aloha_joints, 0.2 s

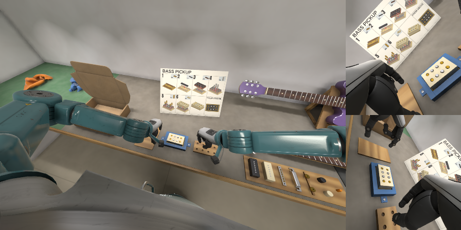R joints 86 32 -118 116 30 -44 69, 394 -48 933, 0 0 -100, 70 71 0, 7, tips 15 31 124, 15 63 125, 7 43 74. L joints 68 51 -102 132 19 -78 95, 377 179 939, 0 0 -100, -100 -2 0, 46, tips 15 -5 124, 15 -89 125, 6 -43 74. Torso joints 404. Base. Head 16 50. Camera 112 21 1456, 62 18 -77, 27 -96 0
[1.189, 0.898, -1.781, 2.298, 0.327, -1.364, 1.651, 0.48, 0.015, -0.005, 0.124, 0.015, -0.089, 0.125, 0.006, -0.043, 0.074, 1.504, 0.565, -2.064, 2.032, 0.520, -0.760, 1.200, 0.07, 0.015, 0.031, 0.124, 0.015, 0.063, 0.125, 0.007, 0.043, 0.074, 0.404, 0.000, 0.000, 0.000, 0.278, 0.877]

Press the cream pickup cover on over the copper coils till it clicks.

[1.189, 0.910, -1.781, 2.303, 0.327, -1.361, 1.646, 0.48, 0.015, -0.005, 0.124, 0.015, -0.088, 0.125, 0.006, -0.043, 0.074, 1.504, 0.565, -2.064, 2.032, 0.521, -0.761, 1.200, 0.07, 0.015, 0.031, 0.124, 0.015, 0.063, 0.125, 0.007, 0.043, 0.074, 0.404, 0.000, 0.000, 0.000, 0.276, 0.877]
